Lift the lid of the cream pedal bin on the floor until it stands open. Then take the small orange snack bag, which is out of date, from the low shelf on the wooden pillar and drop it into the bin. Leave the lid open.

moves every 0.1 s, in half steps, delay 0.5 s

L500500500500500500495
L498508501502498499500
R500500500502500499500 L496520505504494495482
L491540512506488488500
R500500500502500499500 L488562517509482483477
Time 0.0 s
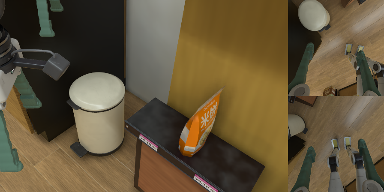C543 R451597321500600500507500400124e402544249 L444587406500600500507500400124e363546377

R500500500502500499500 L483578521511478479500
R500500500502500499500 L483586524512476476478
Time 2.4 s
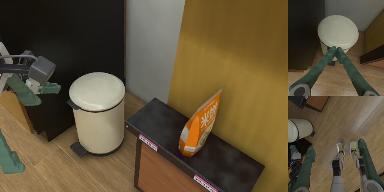C543 R451597321509599511507510401124e396545243 L428667428545567559579500439000e363545372

R494530499500500503500e502530496 L490528500501500502500e494528499
R496538501e505544496 L493538501e494540499
R498546501e506548495 L497546500e500546503
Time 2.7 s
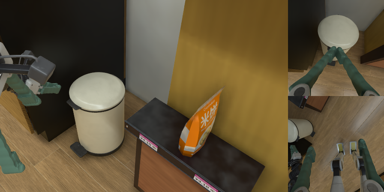C543 R451597321509599511507510401124e396545243 L427667428545567559579500439000e363545372

R500554500e504548495 L501552502e513548507
R502548499e504546495 L503548500e508544504
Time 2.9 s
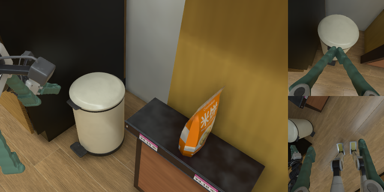C543 R450599321509599511507510401124e396547242 L427669428545567559579500439000e363547372

R503542500e508544494 L503542500e500542500
R503538500e508544494 L502540499e496540498
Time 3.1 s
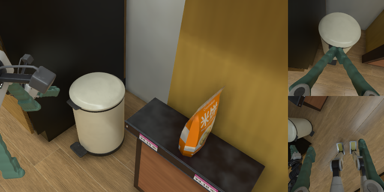C543 R450603321507599510507510401124e396551242 L425673428544567559579501439000e362551372

R500542500e505544494 L502540499e499542498
R502542499e505544494 L502542499e500542500
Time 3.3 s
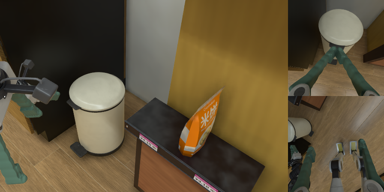C543 R449609321507599510507510401124e396556242 L425679428545567559579501439000e363556372

R502542499e506542495 L503542500e503542500
R500540500e505542496 L503542500e503540500
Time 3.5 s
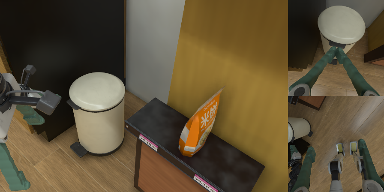C543 R450614321508599511507510401124e397561241 L425683428545567559579501439000e364560372

R501540502e505542496 L503540500e503540500
R503542500e502540496 L503542500e506540501
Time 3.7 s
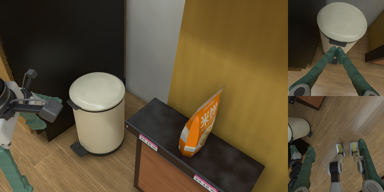C543 R450618321508599510507510401124e398566241 L425688428545567559579501439000e364565372

R503540500e504540495 L503542500e506540501
R501542502e504540495 L503544500e507540502
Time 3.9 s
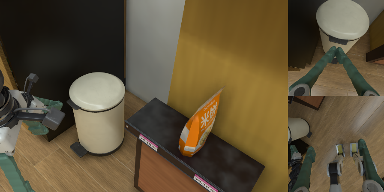C543 R450623321508599510507510401124e398570240 L426692428545567559579501439000e364569372

R501542502e504540495 L502542499e506540501
R503540500500500497500e504540495 L503540500e503538500
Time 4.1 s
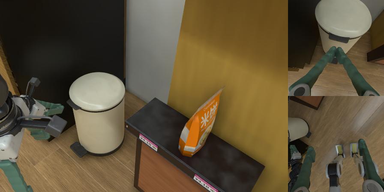C543 R450627321508599510507510401124e399575240 L426697428545567559579501439000e364574372

R503534500e507540492 L503536500e497538500
R502528499e509538495 L504528502e488536497
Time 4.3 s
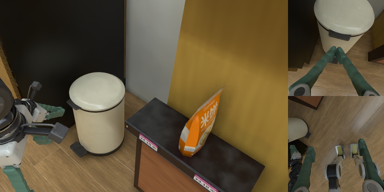C543 R450632321508599510507510401124e399579240 L426701428545567559579501439000e365578372

R502516499e506526498 L503516500499500498500e489522496
Le497508500
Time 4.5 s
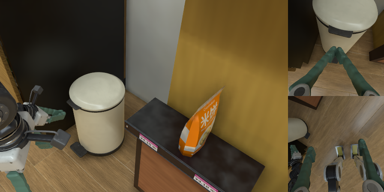C543 R450636321508599510507510401124e400584240 L427706428545567559579501439000e366583373

L502500499
hold
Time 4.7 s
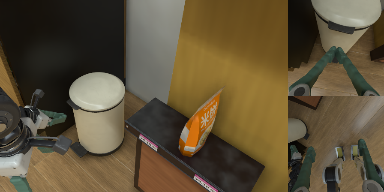C543 R451640321509599511507510401124e400588239 L427710428545567559579501439000e366587373

hold
hold
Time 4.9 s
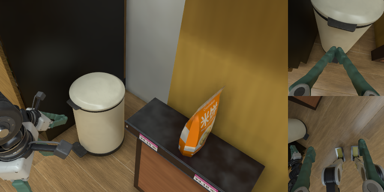C543 R451642321509599511507510401124e401591238 L427712428545567559580500439000e365590372

L508498514
L517496528
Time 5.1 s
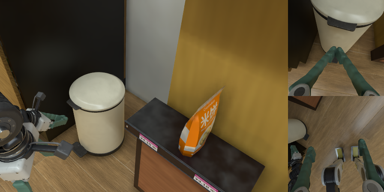C543 R451642321509599511507510401124e401591238 L427712428545567559580500439000e365589372

L525494542500498500500
L527494545
L524484537
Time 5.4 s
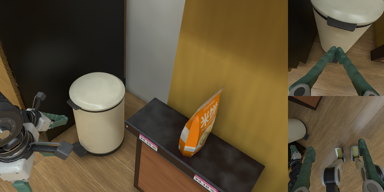C543 R451642321509599511507510401124e401591238 L428712428545567559579500439000e365589372

L517474525
L508456514
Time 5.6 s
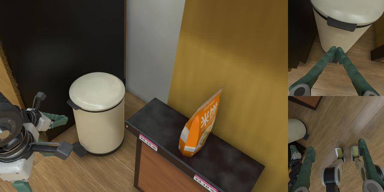C543 R451642321509599511507510401124e401591238 L429712430545567559579500439000e365590374

L503442508
L505428506
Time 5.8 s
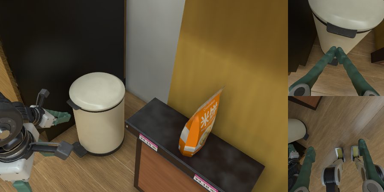C543 R451642321509599511507510401124e401591238 L431711435545567559580500440000e367590376

L509416511
L516406518
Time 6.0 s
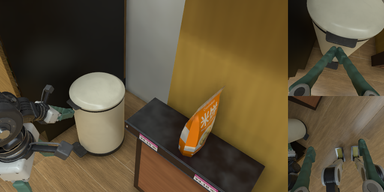C543 R451642321509599511507510401124e401591238 L434709438545567559580500440000e365590377

L521404524
L528404529
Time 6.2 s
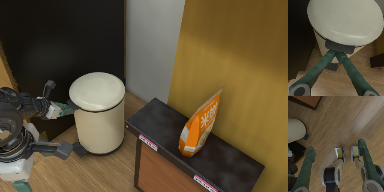C543 R451642321509599511507510401124e401591238 L434704439544567559580500440000e359588376

L531406534
L538410542
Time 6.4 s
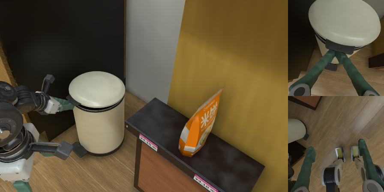C543 R451642321509599511507510401124e401591239 L435696440544568559580500440000e352586375

L543416548e501502530
L547424554e514508537
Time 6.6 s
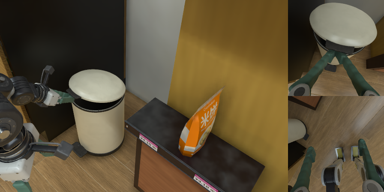C543 R451642321509599511507510401124e401591239 L437686441544568559580500440000e346584375

L553430558e524510540
L556436563e534512544
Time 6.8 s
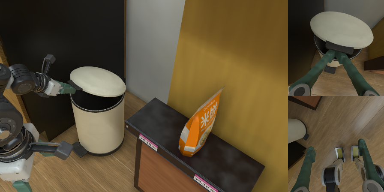C543 R451642321509599511507510401124e401591238 L439676444544568559580500440000e343583376

L559442566e543514548
L560450567e551514552
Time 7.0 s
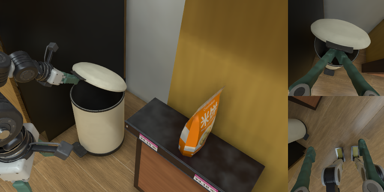C543 R451642321509599511507510401124e401591238 L443666449544567559580500440000e343583379

L564458569e556512553
L563466568e561510552
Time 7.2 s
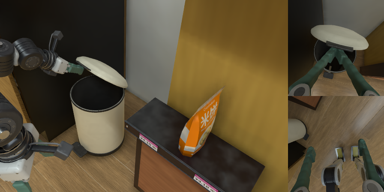C543 R451642321509599511507510401124e401591238 L448658454545567559580500440000e345584383

L560474564e560506547
L553482558
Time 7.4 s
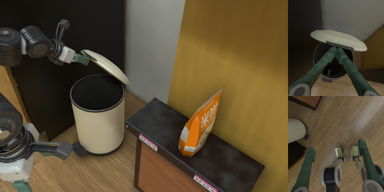C543 R451642321509599511507510401124e401591238 L455651461545567559580500440000e349585388

L545490548
L534496537
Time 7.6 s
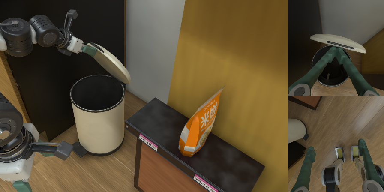C543 R451642321509599511507510401124e401591238 L461646468544567559580500440000e355587394

L525496529
L514498515
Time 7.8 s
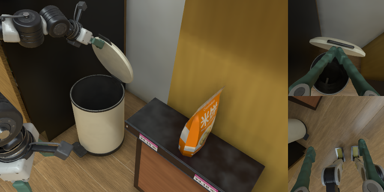C543 R451642321509599511507510401124e401591238 L468643475544567559580500440000e362587399

L505498504
hold
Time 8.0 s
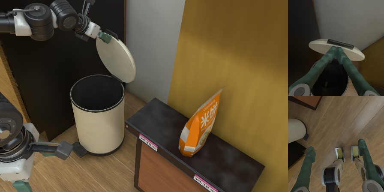C543 R451642321509599511507510401124e401591238 L473641481545567559580500440000e367588402

hold
L505500486
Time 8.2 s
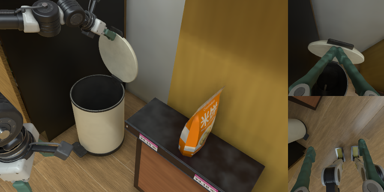C543 R451642321509599511507510401124e401591238 L477641485544567559580500440000e371588405

L511496466497502502510
L522490437494504505509
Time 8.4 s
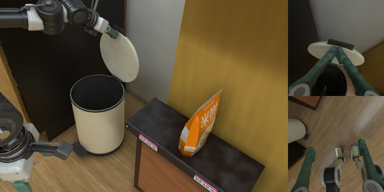C543 R451642321509599511507510401124e401591238 L478641486544567559580500440000e371588405

L530484415491506505515
L535484399489508506500
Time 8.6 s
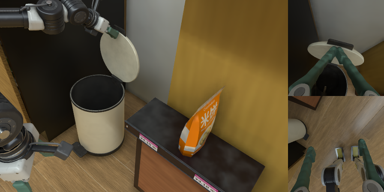C543 R451642321509599511507510401124e401591238 L478640486545567559580500440000e371588405

L537484395488508507514
L538484392488508507500
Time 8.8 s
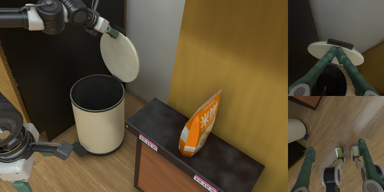C543 R451642321509599511507510401124e401591238 L479640484545567559580500440000e371588404

L538484392488508507512
L538484392488508507500e531500511
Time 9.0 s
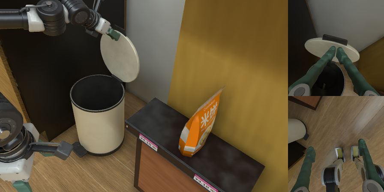C543 R451642321509599511507510401124e401591238 L481639476544570556579500438008e372588402

L538484392486508508507e539498520
L538484392486508508500e547496524
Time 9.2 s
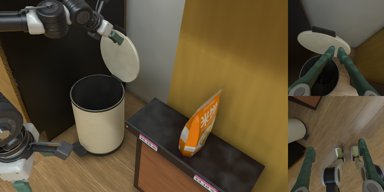C543 R451642321509599511507510401124e401591238 L485637465545573552577499436011e374589400

L538482392488510507507e554492527
L539482394488508507500e559490527
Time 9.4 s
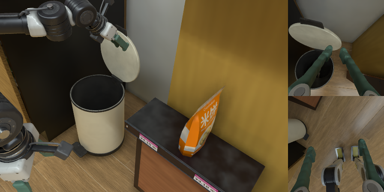C543 R451642321509599511507510401124e401591238 L489635454544576547575498434025e377589399

L539484394486508508506e566488522
L538482392486508508500e570488511
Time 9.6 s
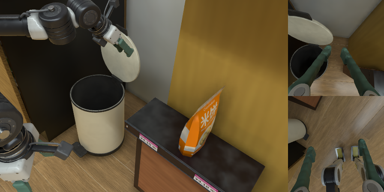C543 R451642321509599511507510401124e401591238 L493634442544579543573496432031e381589401

L538482392488508507507e570492499
L539482391486508505500
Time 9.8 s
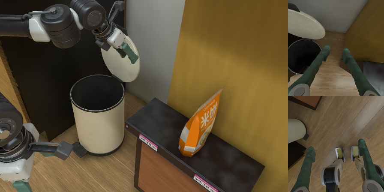C543 R451642321509599511507510401124e401591238 L497632430543582537571495430038e386588405

L538482392486510508507
L536480391486510508500
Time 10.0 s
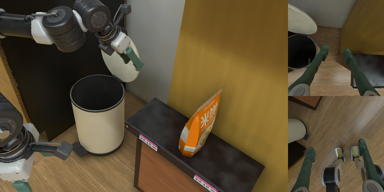C543 R451642321509599511507510401124e401591238 L501630419542585533569493428045e393587408

L536482391485508507507
L536482391486508505500
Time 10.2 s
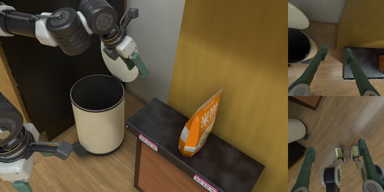C543 R451642321509599511507510401124e401591238 L505628408541587527567492426051e401585409

L538480392486510505506
L538482392488510507500
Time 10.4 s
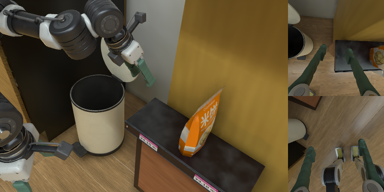C543 R451642321509599511507510401124e401591238 L509626396539589522565490425058e408584406

L536482393488508507506
L534482395486508505500
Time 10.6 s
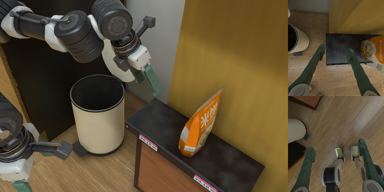C543 R451642321509599511507510401124e401591238 L513624384537591517563489423065e415583401

L532482404488508504500
L525488428491506505500
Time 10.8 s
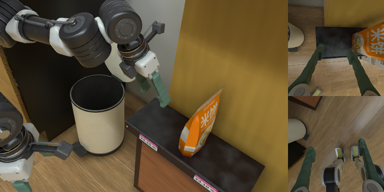C543 R451642321509599511507510401124e401591238 L517623373536593512561486422072e420583394

L516492455494504502500
L507496479
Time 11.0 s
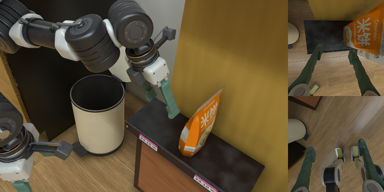C543 R451642321509599511507510401124e401591238 L521621361533594506558485420078e426581385

L502498496499500498503
L500500500
